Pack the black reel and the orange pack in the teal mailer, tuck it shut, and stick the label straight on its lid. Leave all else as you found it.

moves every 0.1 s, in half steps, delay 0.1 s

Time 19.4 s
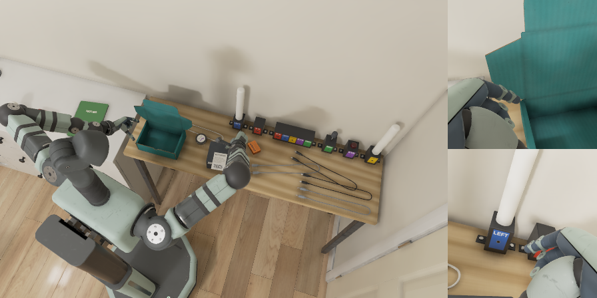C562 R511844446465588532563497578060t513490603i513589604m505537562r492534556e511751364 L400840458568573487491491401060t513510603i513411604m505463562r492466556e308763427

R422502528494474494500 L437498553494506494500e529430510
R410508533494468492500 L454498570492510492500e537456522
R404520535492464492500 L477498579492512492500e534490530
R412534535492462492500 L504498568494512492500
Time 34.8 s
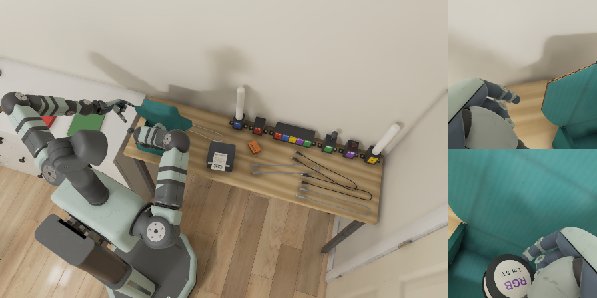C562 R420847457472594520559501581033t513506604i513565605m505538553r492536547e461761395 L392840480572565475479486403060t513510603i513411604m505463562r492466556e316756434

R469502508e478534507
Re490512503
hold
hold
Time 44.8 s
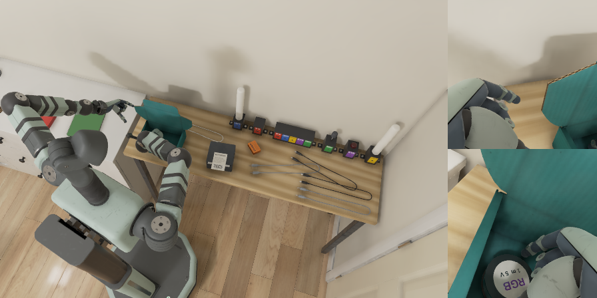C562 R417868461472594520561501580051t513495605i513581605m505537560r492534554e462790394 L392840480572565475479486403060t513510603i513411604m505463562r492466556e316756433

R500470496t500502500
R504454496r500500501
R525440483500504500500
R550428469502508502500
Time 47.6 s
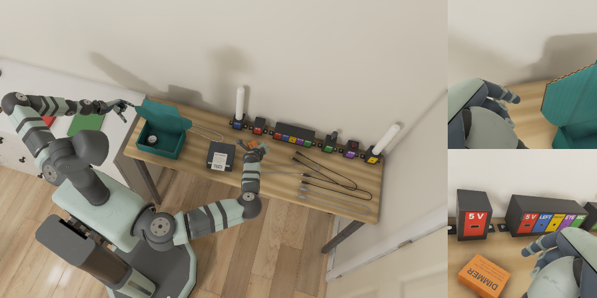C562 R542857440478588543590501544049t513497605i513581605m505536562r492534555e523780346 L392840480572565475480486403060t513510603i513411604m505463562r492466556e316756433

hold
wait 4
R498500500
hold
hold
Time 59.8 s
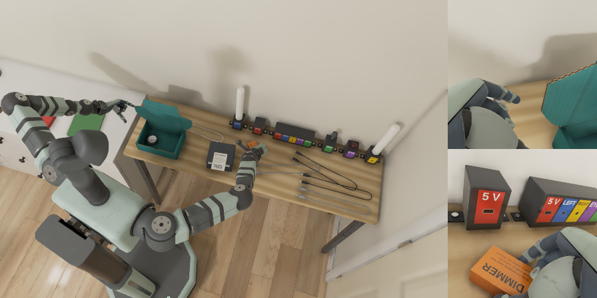C562 R541870447478588543590501544024t512514605i512563606m505536562r492534555e517789356 L392840480572565475479486403060t513510603i513411604m505463562r492466556e316756433

Rt500501499i500496499
Rt501505499i501491498m500500498r500500498
Rt501509498i502487497m500500497
R500496498i501489498r500500497
R500482498t501513498i501488498m500500497
R498462498r500500498
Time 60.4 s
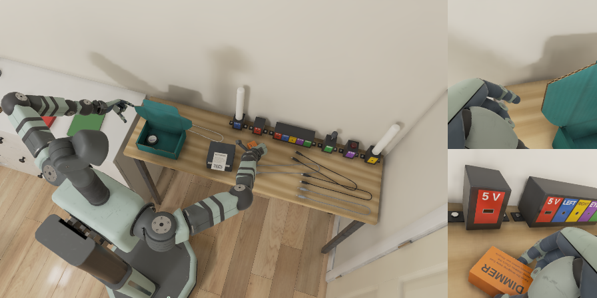C562 R541869447478588543590501544023t513513604i513561605m505537559r492534553e517788356 L392840480572565475479486403060t513510603i513411604m505463562r492466556e316756433

R486442497500496500500m500500497r500500498
R470430498498490498500r500500498
R448420501496486496500e513454485
R426412502494480496500m500500498r500500498e509454488
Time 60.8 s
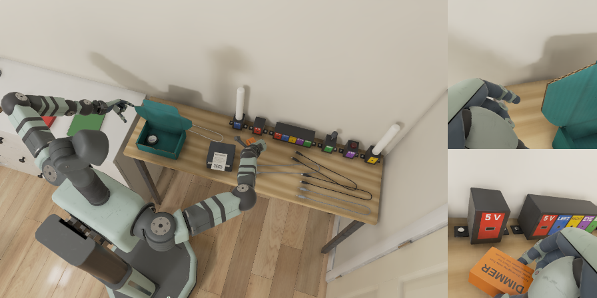C562 R537857447477588541588500548023t513513604i512561605m505537556r492534550e520779353 L392840480572565475479486403060t513510603i513411604m505463562r492466556e316756433

R408420499492478496500e504454496
R396434496492478494500
R386456496494478494500t500512498m500501498r500501498
R380472495494476494500
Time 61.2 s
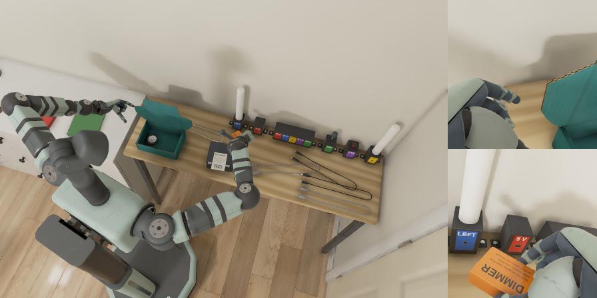C562 R514841447476591533578498563023t513513604i512561605m505537554r492534548e521770353 L392840480572565475479486403060t513510603i513411604m505463562r492466556e316756433

R376486495494478496500
R376494495494480494500
R376502495494480494500r499501499e469498554
R376506497494480494500
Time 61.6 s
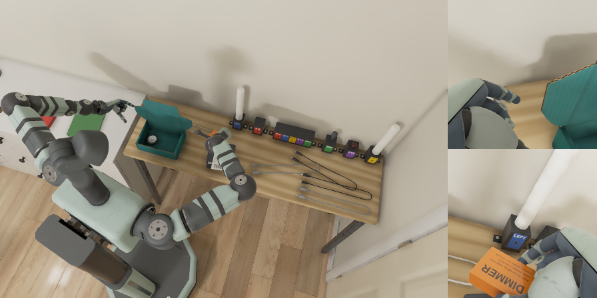C562 R488839446475594525567498574023t512513604i512561605m505538553r492535547e516767362 L392840480572565475479486403060t513510603i513411604m505463562r492466556e316756433

R376510499494480496500
R376510503494480496500
R377514507494480496500
R379516511494482494500e424514572
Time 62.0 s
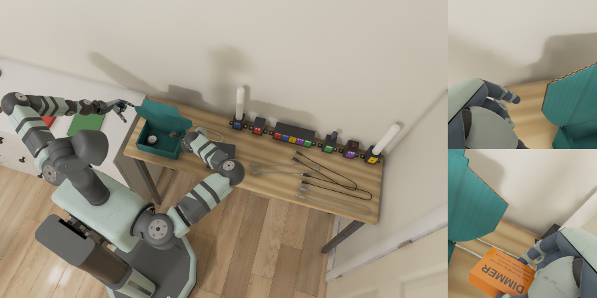C562 R461842447476595518555499583023t512513604i512561605m505538553r491536546e504767376 L392840480572565475479486403060t513510603i513411604m505463562r492466556e316756433

R383516511494484494500
R389516512496484496500
R409514509496486498500
R430510506498488498500
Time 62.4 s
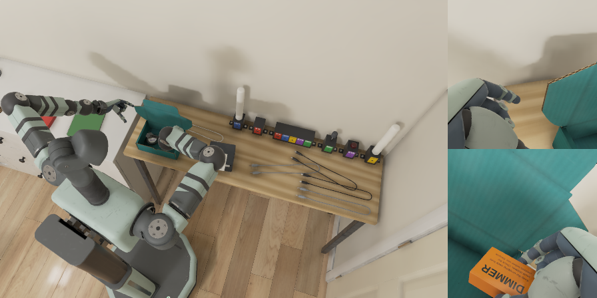C562 R438845450477597511545500589023t512513604i512561605m505538553r491536546e488769388 L392840480572565475479486403060t513510603i513411604m505463562r492466556e316756433

R460504504
R486500499500498500500
hold
hold
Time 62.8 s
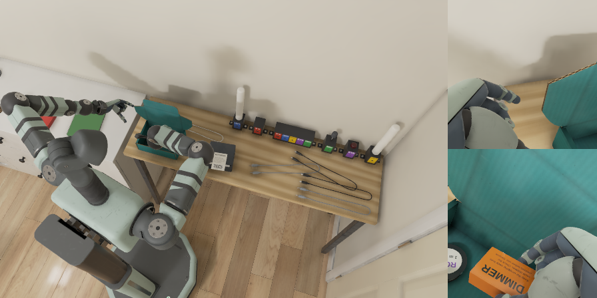C562 R433846451478597510543500590023t512513604i512561605m505538553r491536546e483770390 L392840480572565475479486403060t513510603i513411604m505463562r492466556e316756433

hold
hold
hold
hold
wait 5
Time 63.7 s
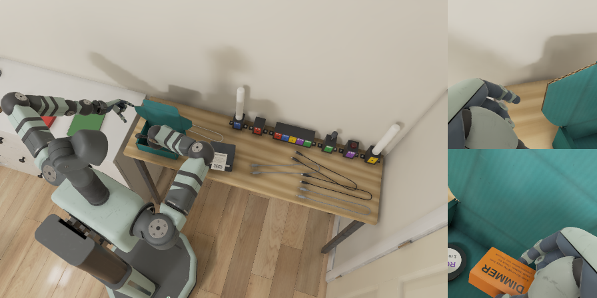C562 R433846451477597510543500590023t512513604i512561605m505538553r491536546e483770390 L392840480572565475479486403060t513510603i513411604m505463562r492466556e316756433

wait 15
Rt502512498
hold
hold
hold
hold
hold
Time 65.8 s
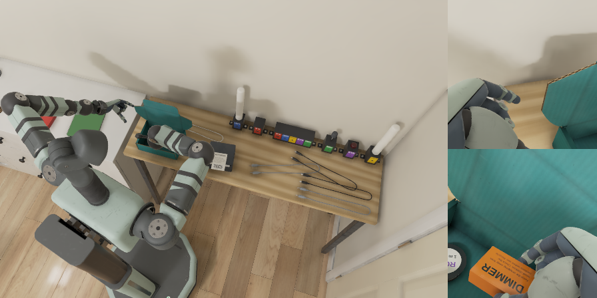C562 R433846451477597510543500590023t513513604i512561605m505538553r491536546e483770390 L392840480572565475479486403060t513510603i513411604m505463562r492466556e316756433

hold
hold
Rt500511498
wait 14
R504524500
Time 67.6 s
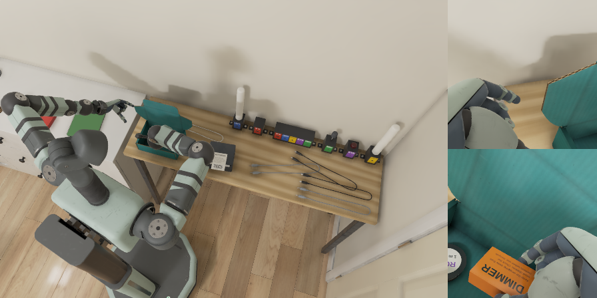C562 R433846451477597510543500590023t513513604i512561605m505538553r491536546e483770390 L392840480572565475479486403060t513510603i513411604m505463562r492466556e316756433

R504550504
R504564506e492546502
R506562508e492544502
R506556506e490536501
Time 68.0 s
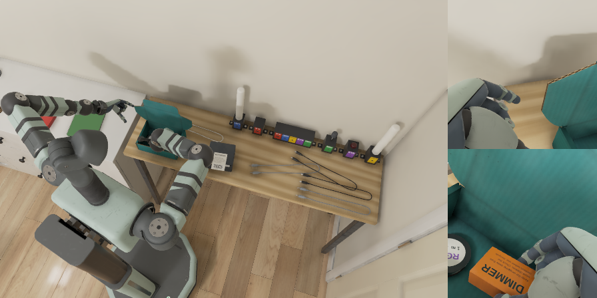C562 R434858452478597510543501590023t513513604i512561605m505538553r491536546e482777390 L392840480572565475480486403060t513510603i513411604m505463562r492466556e316756433

R504546504e490530501
R502534500e494526500
R500526498
R500514498
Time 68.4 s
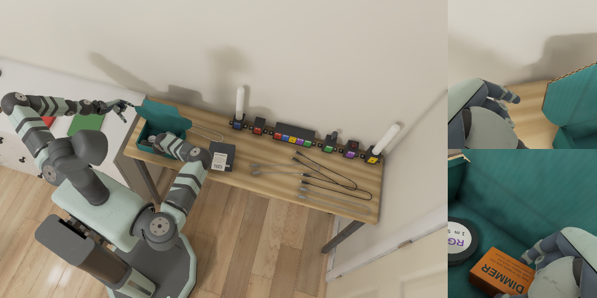C562 R434867453477597510543501590023t513513604i512561605m505538553r491536546e481783390 L392840480572565475479486403060t513510603i513411604m505463562r492466556e316756433

hold
hold
hold
hold
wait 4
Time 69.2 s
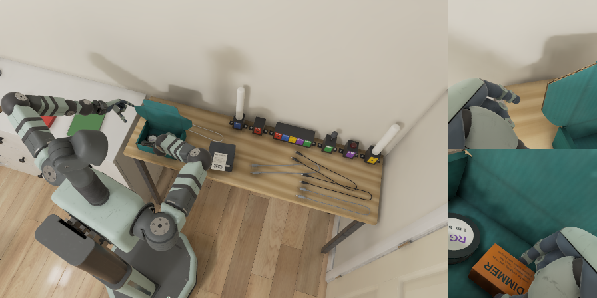C562 R434867453477597510543501590023t513513604i512560605m505538553r491536546e481783390 L392840480572565475479486403060t513510603i513411604m505463562r492466556e316756433

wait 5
Rt500512499i502488497
hold
hold
hold
hold
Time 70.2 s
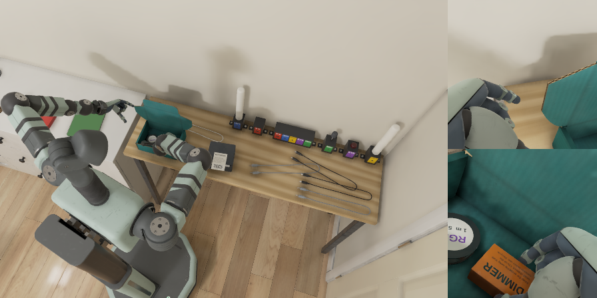C562 R434867453477597510543501590023t513513605i513560605m505538553r491536546e481783390 L392840480572565475479486403060t513510603i513411604m505463562r492466556e316756433

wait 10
Rt500511499i500490498
R500502498t500505499i500495499
Rt501500500i501500500
Rt500499500i501501500
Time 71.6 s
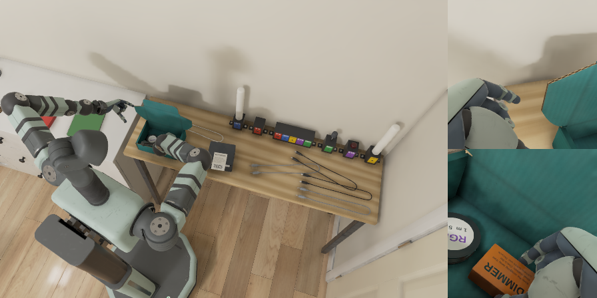C562 R434868453477597510543501590025t512512605i513561605m505538553r491536546e481783390 L392840480572565475479486403060t513510603i513411604m505463562r492466556e316756433

hold
Rt500499500i500501500
Rt500498500i500502500
R502496496t500495500i500507500m500500501r500499501
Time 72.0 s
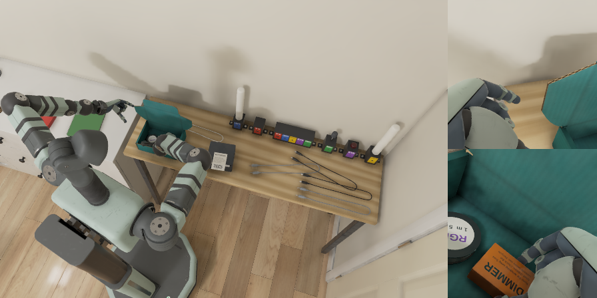C562 R434868453477597510543501590027t513510605i513563605m505538553r491536546e481783390 L392840480572565475479486403060t513510603i513411604m505463562r492466556e316756433

R502494496t500493500i500510500m500499505r500499504
R500492498t500491500i499512500m500498506r500500505
R500488498t500490500i499511500m500499506r500500505
R500482498t500489500i499511500m500500505r501499504
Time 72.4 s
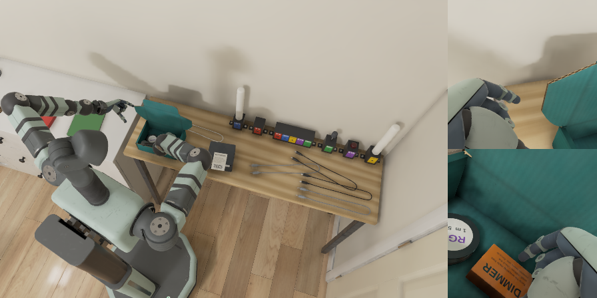C562 R434866453477597510543501590043t512501605i513576606m505536559r491535551e481783390 L392840480572565475479486403060t513510603i513411604m505463562r492466556e316756433

R500468496t500490499i500510499r501499503
R500452496t500493498i500509498r500499503
R496436498501496510500
R488428495503494520500
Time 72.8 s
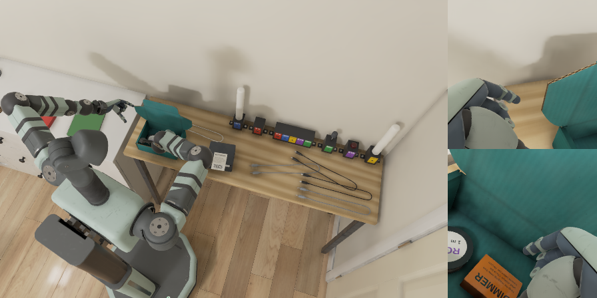C562 R434855453473596511542502591059t512491603i512588604m505536562r491534555e484777390 L392840480572565475479486403060t513510603i513411604m505463562r492466556e316756433

R472434490506490528500m500500501e543484478
R455448485512486535500
R442480491516484539500
R436510498520482543500
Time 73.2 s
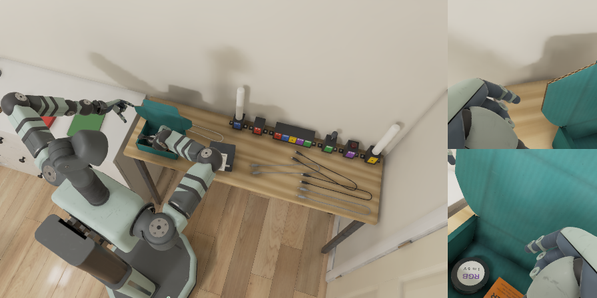C562 R423847452449584515532503595060t512490603i512589604m505536563r491534555e492777385 L392840480572565475479486403060t513510603i513411604m505463562r492466556e316756433

R438534502518482543500
R446544507516486539500
R457548512509492525500
R467544514 L502498494
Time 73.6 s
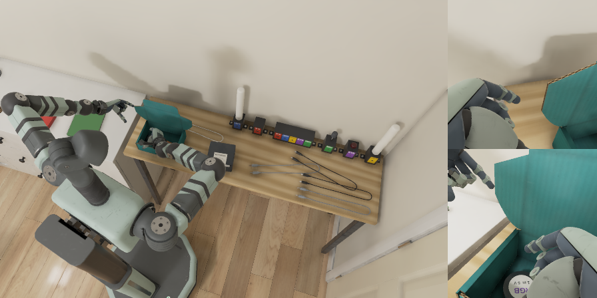C562 R412854454430570516524501597060t512490603i512589604m505536563r491534555e492791383 L392840480572565475480486403060t513510603i513411604m505463562r492466556e316756433

R477528515502498502500 L517496485
R483514513 L534494474500502500500
R494504508 L536494466
L528496466
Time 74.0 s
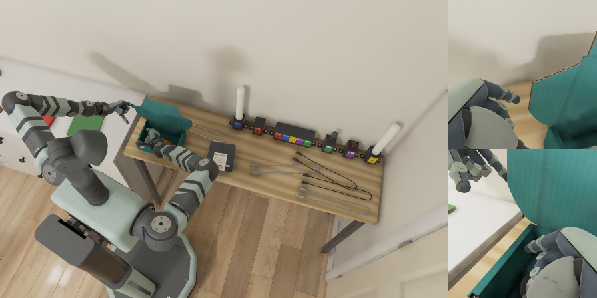C562 R409859457429569516523501597061t513489603i512589604m505536563r491534555e487795385 L398840475572565474479485403060t513510603i513411604m505463562r492466556e318756434

L512498463
L500498458
L501498454
L509498454
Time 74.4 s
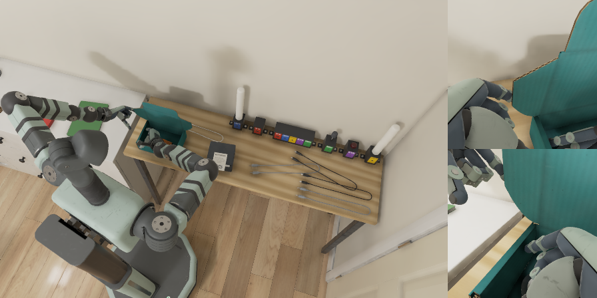C562 R408859457429569516523501597061t513489603i512589604m505536563r491534555e487795385 L399839467572565475479486403062t513510603i512409603m505463562r492466556e316755433

L516500457i501502501
Rt500501500 L524500459i501504502
Ri501500500 L530500464i501506502
L536498468i501508503
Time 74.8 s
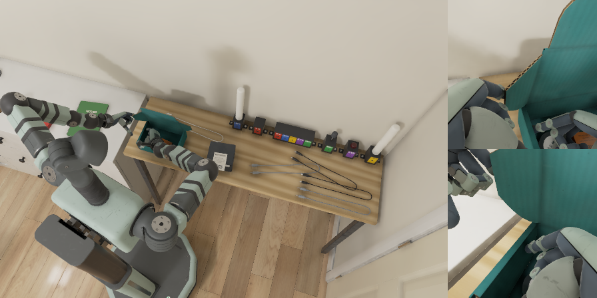C562 R409859457430569516523501597061t513490603i512589604m505536563r491534555e487795385 L403840461572565475480486403063t513510603i512406602m505463562r492466556e317756433

R498498498500500500500t500501500 L540498474i502509503
Rt500502500 L535498484i502508503e517508517
R496498498t500503500 L500498498e492508498
R498496494t500504501i502499501e500506498 L459498512i503507502e467502476
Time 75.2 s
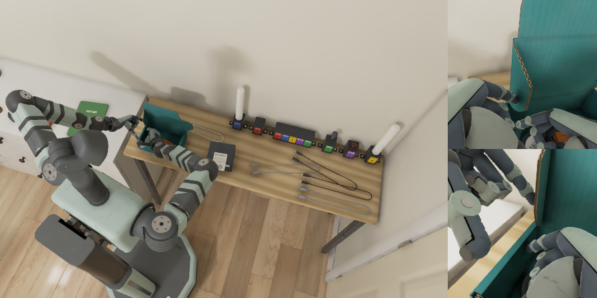C562 R409859457430569516524501597059t513492603i512590603m505536563r491534555e487794385 L406840459572565475479485403059t513510603i513414604m505463562r492466556e318757435

R513478483e525492489 L435496518i502505502e462494466
R530460472e543476482 L435496518i501504501e474486472
R527468478t500498500 L461496510i500499500
R515486489t499496500i499500500 L486500501i499495499
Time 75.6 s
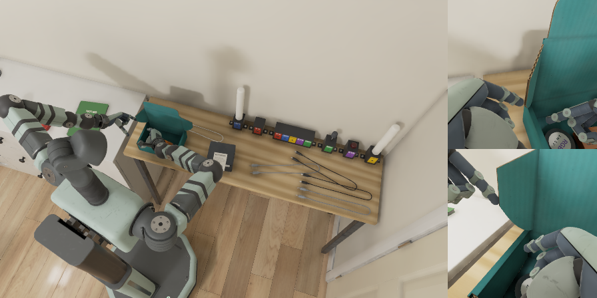C562 R413853453430569517523500597056t513494604i514589604m505536563r491534555e493791382 L396839462572565475479486403057t513510603i514418606m505463562r492466556e313755430

Li499494498
Rt500498500 Li499496499
hold
L500496496
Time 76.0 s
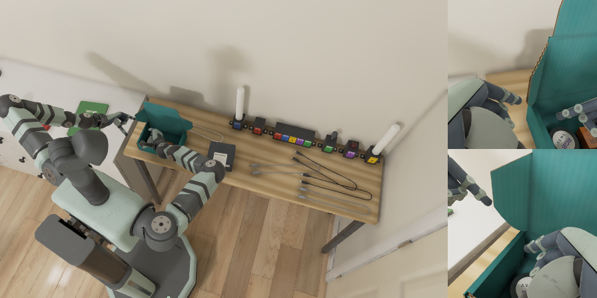C562 R413853453430569516523501597060t513490603i513589604m505536563r491534555e493791382 L396840462572565474479485403060t513510603i513412604m505463562r492466556e313755430

R521492485500502500500 L499502482504502500500
R558484467498504502500 L497516456508504500500
R578480462496504504500 L505522444508504500500
R570484468496504504500 L523518455506506500500
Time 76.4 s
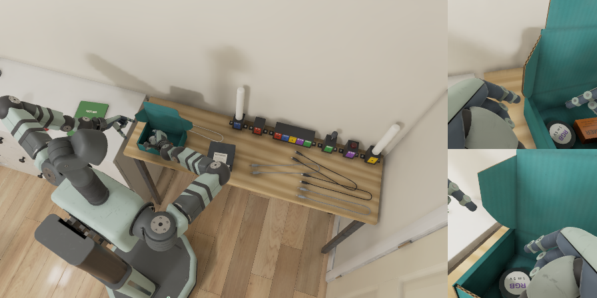C562 R423851449429569517525503597060t513490603i513589604m505536563r491534555e501788377 L396842455571566476477489403060t513510603i513411604m505463562r492466556e311758429

R559488477 L534514470504506500500e482562493
R553492481498502502500 L535512478504506500500e477570487
R553492483498504502500 L535510482504504500500e494552502
R555494483498504502500 L537508484506504500500
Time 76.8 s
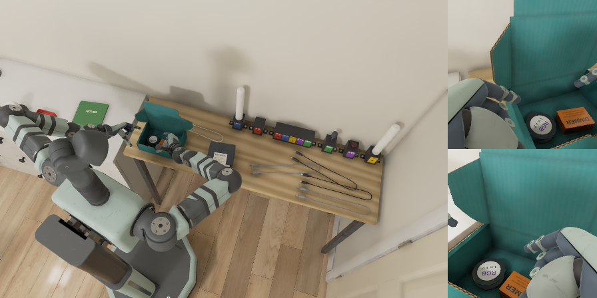C562 R436849444429568517528505596060t513490603i513589604m505536563r491534555e509785369 L404846450570567475473492404060t513510603i513411604m505463562r492466556e308770428

R557496485498504502500 L545508485504504500500
R559496487498504504500e524496467 L549508487504506500500
R563494488496506504500e526496461 L553510489504506500500
R585494489496508504500 L567512486504506500500
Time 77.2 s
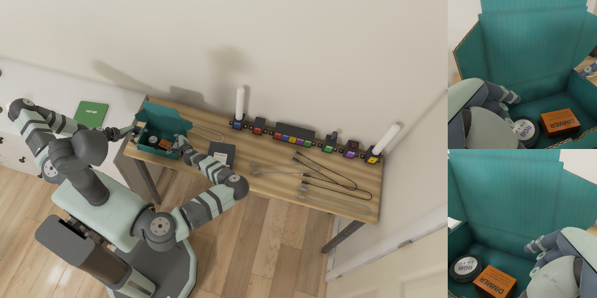C562 R447848442428567518531507595060t513490603i513589604m505536563r491534555e515783362 L413848448569568474469495405061t513510603i513411604m505463562r492466556e320768439

R604488498496510504500 L585516483506508500500
R607478520494510506500 L595518483506508500500
R594470543494508506500 L595518485506506500500
R563462560496506504500 L585516489
